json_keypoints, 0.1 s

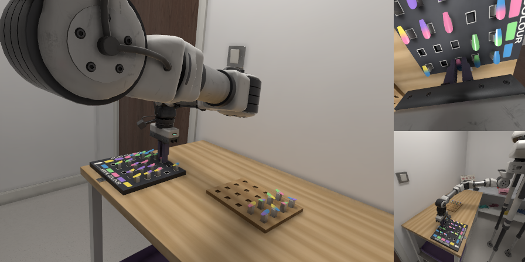R 638 430 32, 0 0 -100, -7 100 0, 12. Base. Camera 163 -272 382, 64 72 -27, 76 -64 9
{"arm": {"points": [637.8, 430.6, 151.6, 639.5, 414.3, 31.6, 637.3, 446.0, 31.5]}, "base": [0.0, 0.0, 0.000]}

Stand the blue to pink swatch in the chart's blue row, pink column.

{"arm": {"points": [637.7, 430.6, 150.6, 639.9, 409.4, 30.7, 636.9, 451.0, 30.5]}, "base": [-0.2, -0.2, 0.000]}
